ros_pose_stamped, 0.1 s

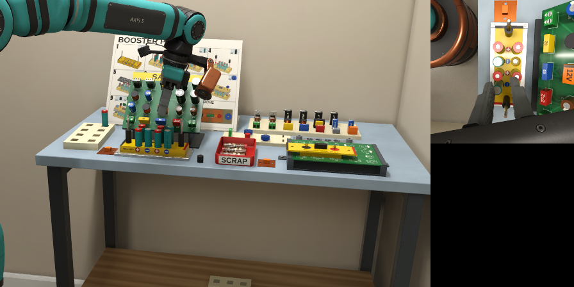R 560 -267 975, -6 25 -97, 97 23 0, 24. Camera -696 -525 1312, 94 9 -32, 10 -99 3
pose: {position: {x: 0.5601, y: -0.2673, z: 0.9747}, orientation: {x: -0.617, y: -0.776, z: -0.080, w: 0.103}}
gripper: {position: 0.0236}

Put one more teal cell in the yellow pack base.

pose: {position: {x: 0.5860, y: -0.2100, z: 0.9824}, orientation: {x: -0.632, y: -0.774, z: -0.022, w: 0.028}}
